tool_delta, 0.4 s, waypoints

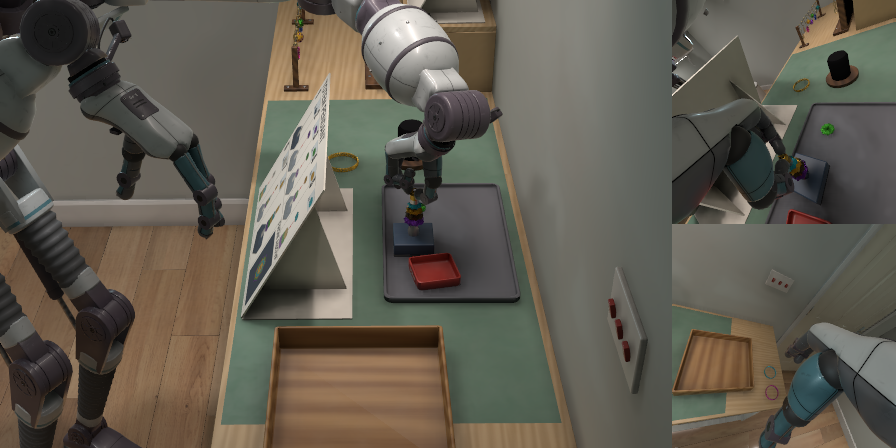R -233 730 1131, 0 100 0, 85 0 -52, 119, tips 21 -14 152, 30 130 154, 6 130 155. L 118 1035 1609, 1 100 1, 69 0 -73, 1, tips 24 -42 132, 27 -73 135, 9 -55 87. Base. Camera 1150, -1 56 83, 100 2 0

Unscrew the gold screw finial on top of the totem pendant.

R500500500t500500500 L500505502499499404499t501497500i500502499m500500498 B500500500
